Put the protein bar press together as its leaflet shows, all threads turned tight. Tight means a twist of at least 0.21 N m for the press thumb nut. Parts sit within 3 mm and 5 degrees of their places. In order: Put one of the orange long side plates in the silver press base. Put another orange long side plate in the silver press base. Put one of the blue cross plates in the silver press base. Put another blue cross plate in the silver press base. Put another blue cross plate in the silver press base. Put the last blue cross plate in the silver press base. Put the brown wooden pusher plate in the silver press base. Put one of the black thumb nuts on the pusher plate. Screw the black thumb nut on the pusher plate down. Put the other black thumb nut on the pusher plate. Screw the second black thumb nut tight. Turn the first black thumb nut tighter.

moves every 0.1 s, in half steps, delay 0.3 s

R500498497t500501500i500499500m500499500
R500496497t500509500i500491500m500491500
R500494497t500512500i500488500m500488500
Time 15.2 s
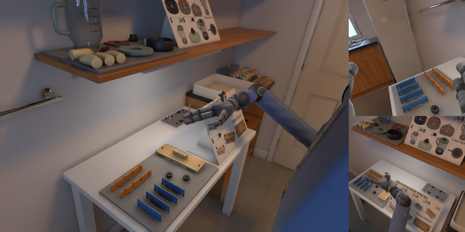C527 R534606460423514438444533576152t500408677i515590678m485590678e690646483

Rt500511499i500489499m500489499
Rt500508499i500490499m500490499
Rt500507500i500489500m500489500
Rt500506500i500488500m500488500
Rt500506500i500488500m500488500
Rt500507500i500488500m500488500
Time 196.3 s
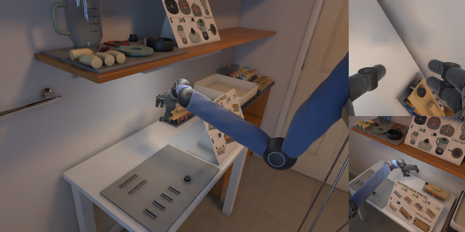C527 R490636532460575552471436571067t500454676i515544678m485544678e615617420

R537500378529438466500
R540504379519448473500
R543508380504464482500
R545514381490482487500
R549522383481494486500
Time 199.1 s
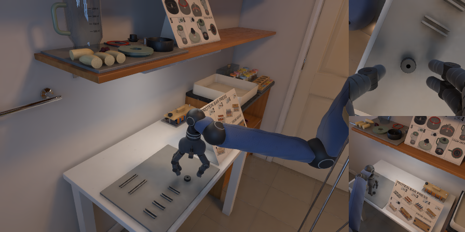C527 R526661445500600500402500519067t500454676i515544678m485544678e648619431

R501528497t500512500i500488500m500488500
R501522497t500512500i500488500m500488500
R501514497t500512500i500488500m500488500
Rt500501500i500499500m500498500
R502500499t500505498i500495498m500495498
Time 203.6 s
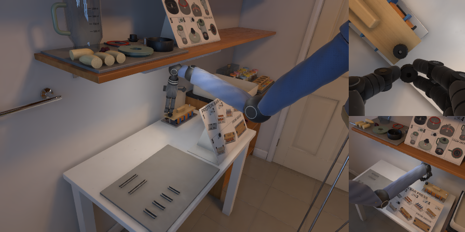C527 R500647573493599509510510401018t500479676i515518677m485521678e591589474

Rt500509497i500494499m500490497
R503494501t500507498i500496499m500491497
hold
hold
Rm500492497
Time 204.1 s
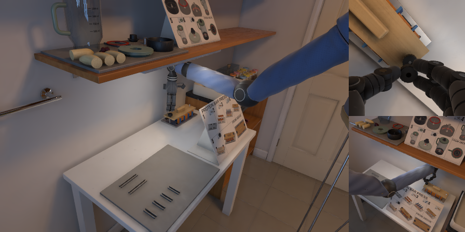C527 R502648577499600499510499401018t500479676i515519677m485521678e585580482

B499497500
B496490500
B493482500
B491475500
R504496500 B488469500
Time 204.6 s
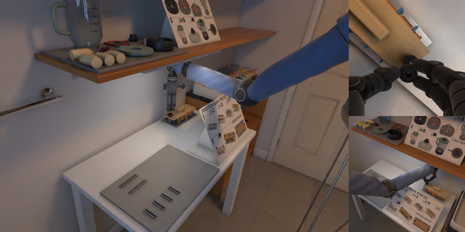C527 R503648579499600499510499401019t500479676i515519677m485521678e587580483

B486464500
B484459500
B483456500
B483455501
B483456500
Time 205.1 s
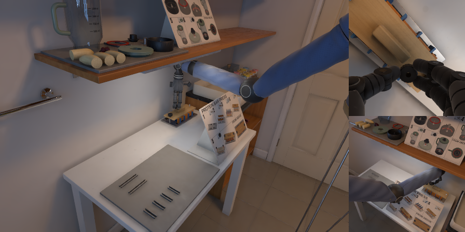C527 R515648593499600499510499401019t500479676i515519677m485521678e598580497

B484457500
B485460500
B486464500
B488470500
B491476500
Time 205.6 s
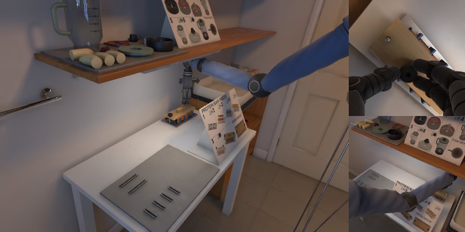C527 R530648611499600499510499401019t500479676i515519677m485521678e613580516

B494484500
B497492500
hold
hold
hold
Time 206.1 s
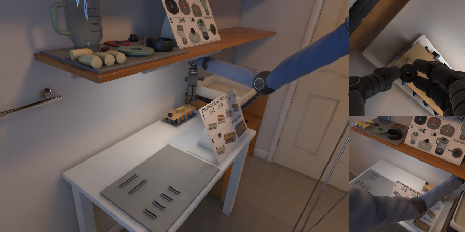C527 R537648620499600499510499401019t500479676i515519677m485521678e620580524

hold
R509514500502500499500
R511528499
R510524497503500501500
R503508496t500509497
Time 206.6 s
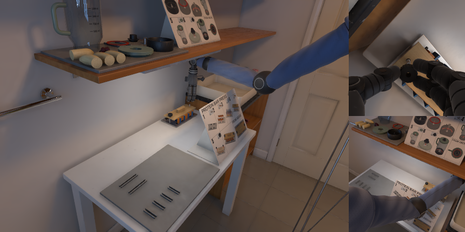C527 R537648620499600499510499401019t500479676i515519677m485521678e621580525

R500504496t500508497
R500504496
R501506497
R503510496
R502510499
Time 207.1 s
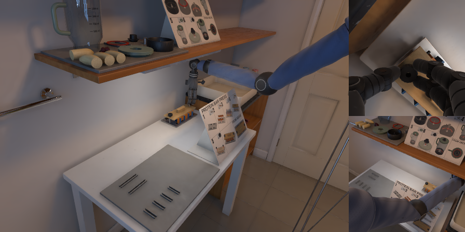C527 R538654620499600501510501401019t500479676i515519677m485521678e623581525

R501506497
R502500499
Rt500509497i500494498m500490497
Rt500510496
Rt500511496i500493498m500488497
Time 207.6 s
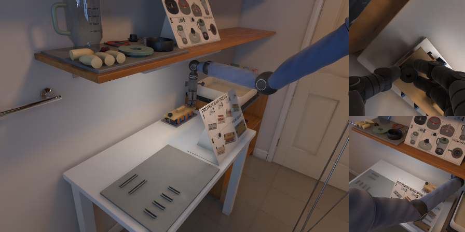C527 R538657620499600500510500401018t500479676i515518677m485521678e624581526

R503500496500508500500
R503500496500544500500
R504500495500584500500
R504498495500606500500
R504500495500612500500
R504500495500612500500
